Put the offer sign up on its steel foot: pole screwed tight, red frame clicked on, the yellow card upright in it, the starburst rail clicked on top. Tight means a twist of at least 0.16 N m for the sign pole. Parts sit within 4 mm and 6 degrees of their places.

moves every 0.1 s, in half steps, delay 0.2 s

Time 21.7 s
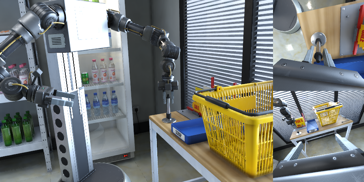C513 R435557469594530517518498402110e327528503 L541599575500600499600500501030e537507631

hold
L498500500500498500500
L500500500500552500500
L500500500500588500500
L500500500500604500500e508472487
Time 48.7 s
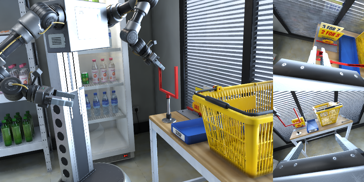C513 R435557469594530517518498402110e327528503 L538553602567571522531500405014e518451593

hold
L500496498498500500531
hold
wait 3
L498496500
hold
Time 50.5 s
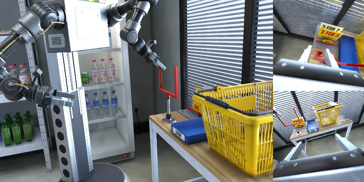C513 R435557469594530517518498402110e327528503 L538552602567571521531499405045e518450593

L502488500
L508474503
L522452505500502500500e507446527
L537442507501508504500e518430551
L558462503503530512500
L574494501502552520500
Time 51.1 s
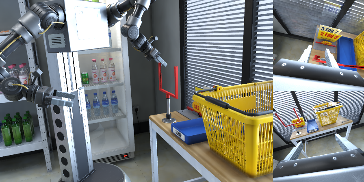C513 R435557469594530517518498402110e327528503 L541545603567571521529500404045e519445596

L583514500502560520500
L581520498500560516500e597526695
L573524497499556512500e585558708
L571524499497554508490e560570703
L571532499495556505500e534572681
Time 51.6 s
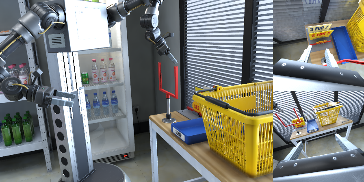C513 R436557469594530517518498402110e327528503 L559545602559581494485503401045e538438631

L569542496496558503500e516570651
L571552495494558501500e505580627
L576564491492560499500e499606607
L580576492488562497500e493622590
L577586495487562492500e489622555
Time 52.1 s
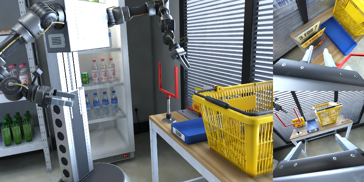C513 R435557469594530517518498402110e327528503 L579557600543582463436499424035e547462677

L569590496485558490500e492608515
R500500500 L559584495487550490500
L547570494487542490500
L531548494491530493500
L516530498495518495500
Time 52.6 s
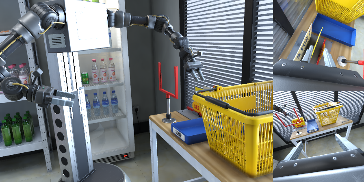C513 R435557470594530517518498402110e327528503 L596576599526575440409499459035e546483681

L508514499496508498500
hold
hold
hold
hold
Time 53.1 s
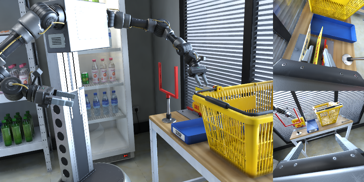C513 R435557469594530517518498402110e327528503 L599581599521572434405500470035e545491676

L501506494
L504516486
L507530473
L513542461
L513546457
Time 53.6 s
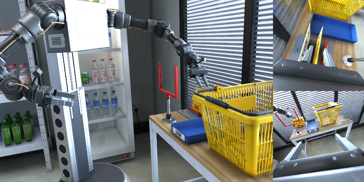C513 R435557469594530517518498402110e327528503 L600584597521572434405500470035e545493674

L513542461502500498500
L507530473
L504518482
L503508492
hold
